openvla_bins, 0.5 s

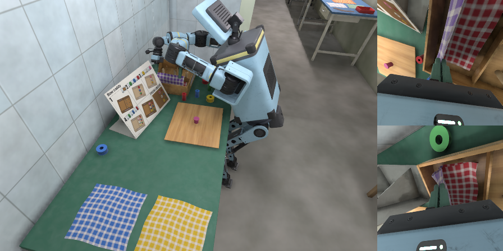R -234 -381 1562, -13 93 35, 22 -32 92, 2. L -61 -346 1533, -12 92 36, 21 -33 92, 2. Base. Camera 912, 3 -73 -68

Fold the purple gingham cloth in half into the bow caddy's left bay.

130 124 138 128 128 128 0 130 125 138 128 128 128 0 128 128 128
